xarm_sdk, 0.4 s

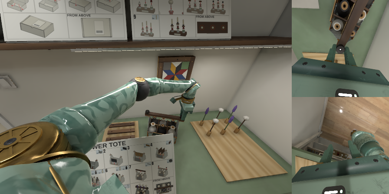R 312 -454 1041, 1 -2 -100, -100 8 -1, 48. L 608 201 1004, 0 0 -100, 78 62 0, 26. Base. Head 42 34. Camera 109 59 1464, 62 56 -56, 67 -74 0
right.set_servo_cartesian([312.3, -454.0, 1040.6, -179.5, -1.4, -94.7])
right.set_gripper_position(373)
left.set_servo_cartesian([608.0, 201.1, 1003.5, -179.9, -0.3, 128.6])
left.set_gripper_position(205)
base.move(0.0, 0.0, 0.0)
head.move(42.1, 34.0)

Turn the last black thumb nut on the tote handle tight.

right.set_servo_cartesian([312.2, -453.6, 1040.8, -179.5, -1.4, -94.7])
right.set_gripper_position(377)
left.set_servo_cartesian([608.4, 201.1, 1002.9, -179.8, -0.3, 147.1])
left.set_gripper_position(0)
